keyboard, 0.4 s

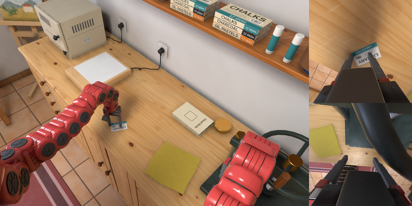R 271 767 315, 0 100 0, 68 0 -73, 80. L -207 989 731, 0 100 0, 99 0 -13, 47. Camera 1002, 0 75 67, 100 0 0

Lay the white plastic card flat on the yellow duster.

R> w1 L> a60 w13 q14
